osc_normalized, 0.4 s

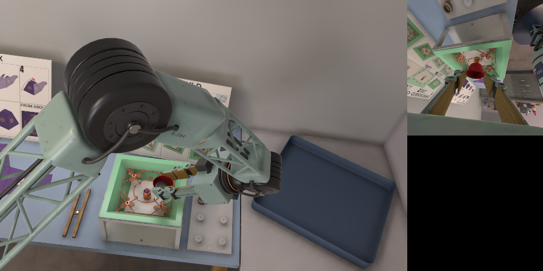R 540 -437 198, 27 69 -67, -94 35 -1, 54. Camera -108 -509 1126, 68 -2 -73, 9 -99 10

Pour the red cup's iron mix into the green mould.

[-0.008, 0.011, -0.032, 0.000, 0.000, 0.000, 0.38]
